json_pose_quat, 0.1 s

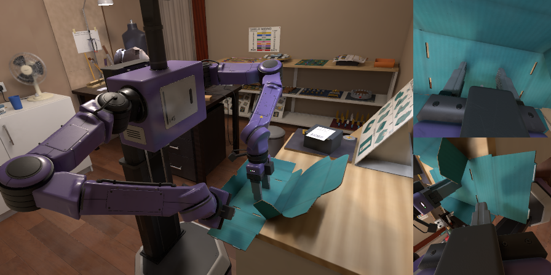R 410 -187 55, 3 71 -71, -2 -71 -71, 0. L 445 -9 17, 14 0 -99, -3 -100 0, 60. Base. Camera 677 -674 573, -50 75 -44, 85 53 -7
{"right": {"position": [0.410, -0.187, 0.055], "rotation": [0.382, -0.924, 0.013, -0.010], "gripper": 0.000}, "left": {"position": [0.445, -0.009, 0.017], "rotation": [0.001, 0.997, -0.013, 0.071], "gripper": 0.060}, "base": [0.000, 0.000, 0.000]}

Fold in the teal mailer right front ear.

{"right": {"position": [0.357, -0.203, 0.047], "rotation": [0.382, -0.924, 0.011, -0.006]}, "left": {"position": [0.445, -0.009, 0.010], "rotation": [0.000, 0.997, -0.013, 0.071], "gripper": 0.061}}
